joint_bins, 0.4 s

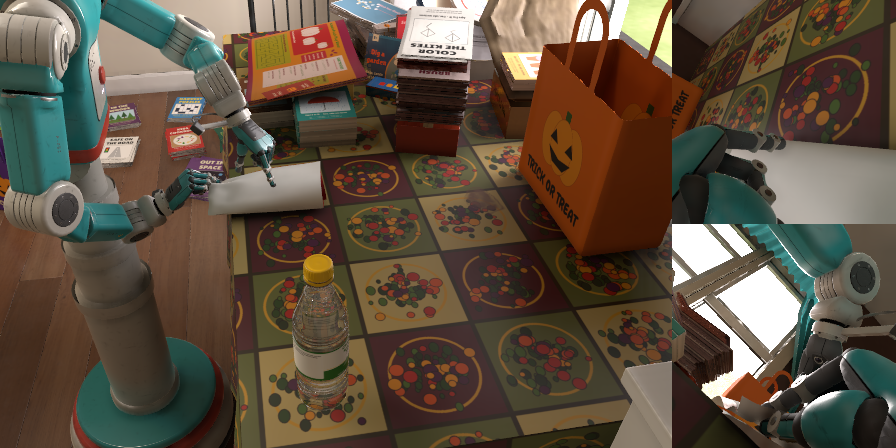R joints -6 25 -56 81 50 73 -37, 253 -63 798, 95 19 -26, 26 3 96, 0, tips 5 28 83, 11 33 83, 4 29 44, -7 28 39, -14 27 35. L joints 59 5 -79 91 33 -64 45, 325 -122 846, -5 -8 -100, -75 66 -1, 45, tips 9 8 81, 14 -70 82, 4 -23 48, -6 -23 42, -13 -23 39. Torso joints 349. Camera 326 -1000 1432, 12 77 -63, 99 -16 -1

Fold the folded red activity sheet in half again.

128 128 128 128 128 128 128 1 128 128 128 128 128 128 128 128 128 128 128 128 128 128 128 128 128 128 128 128 128 128 180 128 128 128 128 128 128 128 128 128 128 128 128 128 128 128 128
